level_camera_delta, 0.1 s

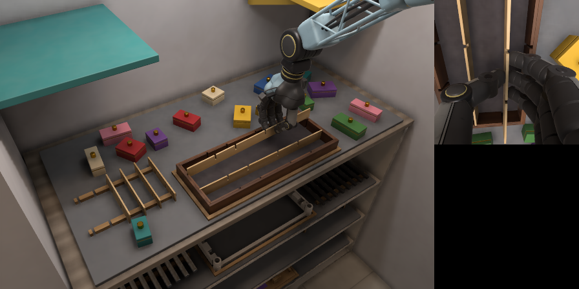R 182 699 862, -11 99 6, -53 -11 84, 0, tips 0 -12 176, 30 9 178, 0 10 178, -30 10 178. Camera 793, 0 67 74, 100 0 0

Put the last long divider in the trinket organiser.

R499501500499500501501t500519491i500490496m500490496r500493497
